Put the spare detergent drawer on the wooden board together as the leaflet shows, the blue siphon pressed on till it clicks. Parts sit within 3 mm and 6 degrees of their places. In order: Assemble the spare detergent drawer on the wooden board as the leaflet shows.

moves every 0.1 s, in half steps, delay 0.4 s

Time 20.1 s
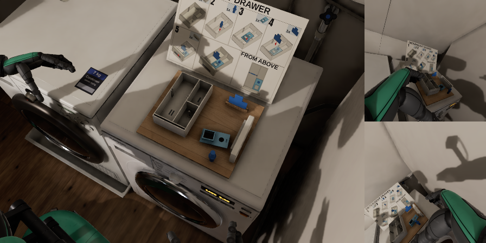C561 R506658273485542589599507514096t515488623i521606624m504606625r487607622l472604602e456714209 L409680375573544448438513423096t515512623i521394624m504394625r487393622l472396602e313732358

hold
B503500499
B511501497
B521502494
B529503492
B533504491
B533504490
R498498498 L498498498 B530503491
B523502493
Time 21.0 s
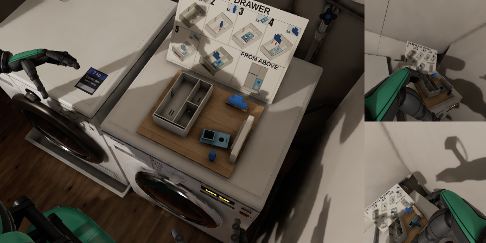C561 R509658275486542590599507512096t515488623i521606624m504606625r487607622l472604602e458714212 L413680379573544447437513424096t515512623i521394624m504394625r487393622l472396602e317732362

B513501496
hold
hold
hold
hold
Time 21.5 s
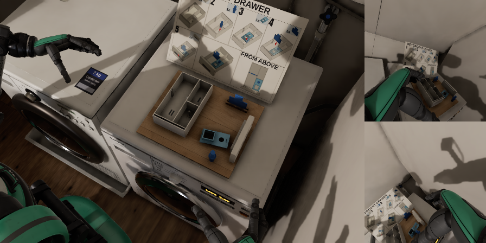C561 R518658284488542590599507510096t515488623i521606624m504606625r487607622l472604602e464714222 L425681390571544445435513425096t515512623i521394624m504394625r487393622l472396602e328732377

hold
hold
hold
hold
Rm500499500
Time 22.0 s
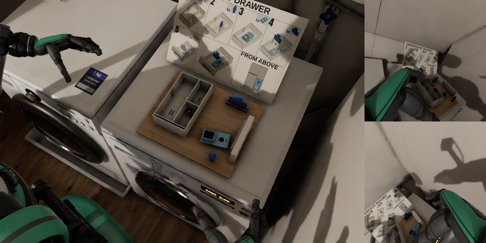C561 R518658284489542590599507509096t515488623i521606624m504606625r487607622l472604602e465714223 L425680391571544445434513426096t515512623i521394624m504394625r487393622l472396602e329732378

Ri498500500m500485500r500492501l500499501
Ri496500500m500453485r500462496l502480507
Ri495500500m501445465r502437471l505448498
Rm502457453r502446450l507437471
Ri498500500m502482464r502473451l505458452
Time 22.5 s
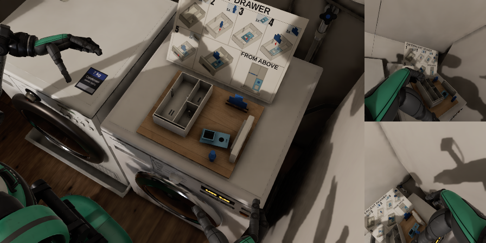C561 R518658284489542590599507509096t515488623i521606624m504606625r487607622l472604602e465714223 L425680390571544445434513426096t515512623i521394624m504394625r487393622l472396602e329732378

Rr501495472
Rm501499494l501500484
Rl501500498
R500506506498500500500t500505501i499495501r500500498l500500497 L496500504
R503518516496500498500t500511501i500489501 L486500510
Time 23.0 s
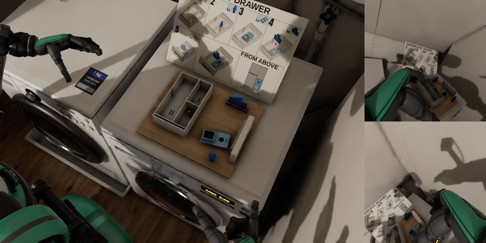C561 R518658284489542590599507509072t515488623i516604624m506544578r489540572l479538570e465714223 L425680390571544445434513426096t515512623i521394624m504394625r487393622l472396602e329732378

R507540534492502496500t500512501i500488501r500500499 L473500519
R512566554486502496500t500513500i500487500 L457502527
R516584570482502497500t500512500i500487500 L441500538
R521594579480504495500t500513500i500487500 L431500544
R519598583482504493500t500514500i500487500 L424500551
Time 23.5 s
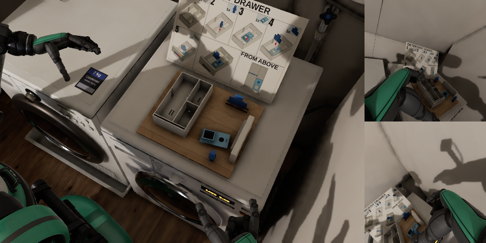C561 R519660285489543589599507509064t515493624i515600625m506544575r490540566l478539560e465714223 L424680392571544445434513426096t515512623i521394624m504394625r487393622l472396602e328732377

R515600584482504495500t500512500i500488500 L420500553
R507600584482504495500t500510500i500495500 L418498553e480496499
R495600582484504495500i500496500 L420500551
R482592573486504496500t500502500i500497500e502498500 L427500546
R476578561490504496500t500499500i500499500e502500502 L437498540
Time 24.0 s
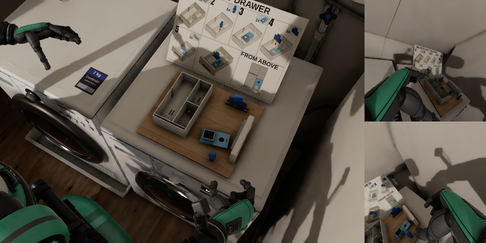C561 R524685306493559581600503506031t515515624i515577625m506544574r490540566l478539559e461718222 L406681403571544445435513425096t515512623i521394624m504394625r487393622l472396602e320732376

R477558545494502498500t501508498i501491498m500500498r500500499l501500499 L449498532
R485538529t500502500i500499500m499500500r500501500l501500500 L465500521
R492518514t500506499i500494499m500500499r500500499 L480500513
Rt499497501i499503501m500500501r500500501
hold
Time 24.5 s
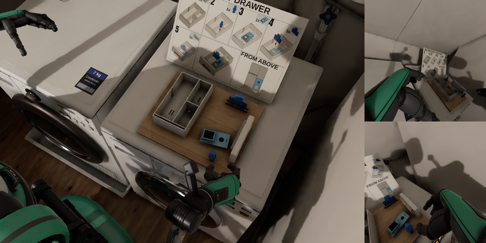C561 R521710325498569572600500503021t515521624i515571625m507544574r490540566l478539559e461717223 L387681416571544445435513425096t515512623i521394624m504394625r487393622l472396602e315730376

hold
R500500500i500502500
R498504504i500501500
R496508512
R495516522500502498500
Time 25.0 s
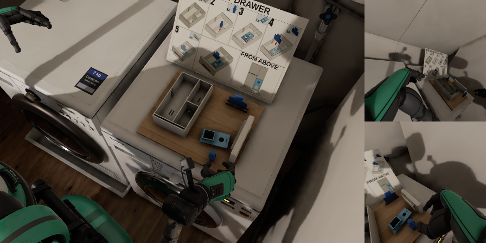C561 R520713328498569572600500503018t515524624i515569625m506544574r490540566l479539559e461719224 L383681418571544445434513426096t515512623i521394624m504394625r487393622l472396602e314729377

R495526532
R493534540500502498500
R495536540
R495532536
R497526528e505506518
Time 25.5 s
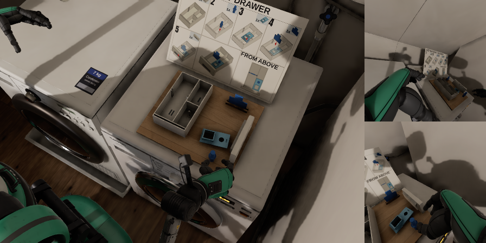C561 R519715330499569572600500502019t515523624i515570625m506544574r490540566l479539559e461719225 L383681418571544445434513426096t515512623i521394624m504394625r487393622l472396602e314729377

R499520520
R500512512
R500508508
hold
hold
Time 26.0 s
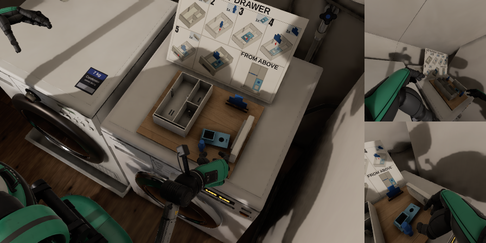C561 R518725341500569572600499501019t515523624i515570625m506544574r490540566l479539559e463723231 L383681418571544445434513426096t515512623i521394624m504394625r487393622l472396602e314729377

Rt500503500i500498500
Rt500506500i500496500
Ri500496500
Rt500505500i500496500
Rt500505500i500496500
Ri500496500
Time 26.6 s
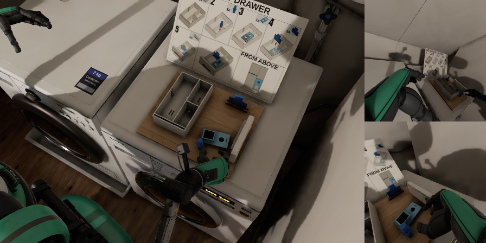C561 R518726342500569572600499501017t515524624i515570625m506544574r490540566l479539559e463723232 L383681418571544445434513426096t515512623i521394624m504394625r487393622l472396602e314729377

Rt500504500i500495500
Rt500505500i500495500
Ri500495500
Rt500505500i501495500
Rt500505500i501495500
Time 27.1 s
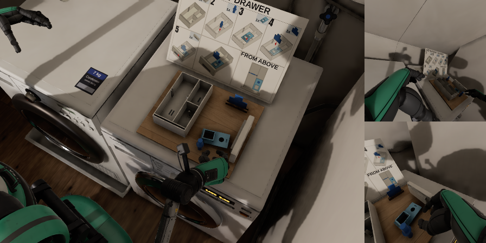C561 R518726342500569572600499501007t515532625i516563625m506544574r490540566l479539559e463723232 L383681418571544445434513426096t515512623i521394624m504394625r487393622l472396602e314729377

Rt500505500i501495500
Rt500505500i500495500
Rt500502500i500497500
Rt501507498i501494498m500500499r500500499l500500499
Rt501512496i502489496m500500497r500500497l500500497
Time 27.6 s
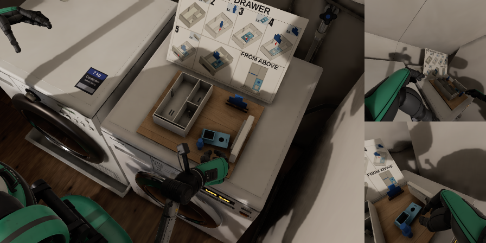C561 R518726342500569572600499501000t515539625i516556626m506544574r490540566l479539559e463723232 L383681418571544445434513426096t515512623i521394624m504394625r487393622l472396602e314729377

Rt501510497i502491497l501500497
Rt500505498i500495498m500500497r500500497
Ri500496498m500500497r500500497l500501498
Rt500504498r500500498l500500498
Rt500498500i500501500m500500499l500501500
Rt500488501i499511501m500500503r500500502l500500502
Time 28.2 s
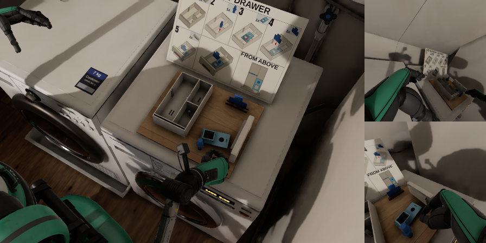C561 R518726342500569572600499501000t515543625i517553626m506544571r490540563l479539557e463723232 L383681418571544445434513426096t515512623i521394624m504394625r487393622l472396602e314729377

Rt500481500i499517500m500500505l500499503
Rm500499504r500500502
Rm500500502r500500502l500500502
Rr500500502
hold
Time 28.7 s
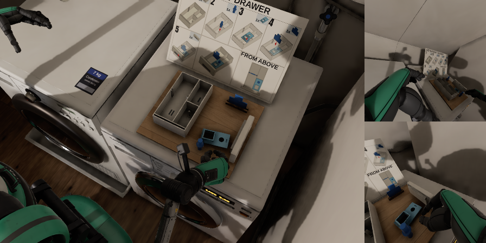C561 R518726342500569572600499501000t515536625i516558626m506544571r490540562l479540557e463723232 L383681418571544445434513426096t515512623i521394624m504394625r487393622l472396602e314729377

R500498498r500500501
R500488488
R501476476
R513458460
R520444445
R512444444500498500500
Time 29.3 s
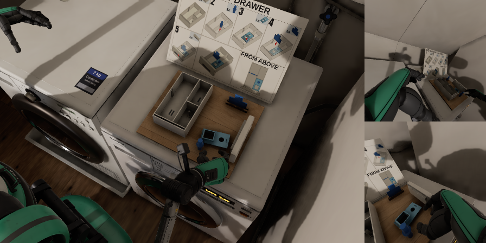C561 R518726342500569572600499501019t515523624i515571625m506544574r490540565l478539559e463723232 L383681418571544445434513426096t515512623i521394624m504394625r487393622l472396602e314729377

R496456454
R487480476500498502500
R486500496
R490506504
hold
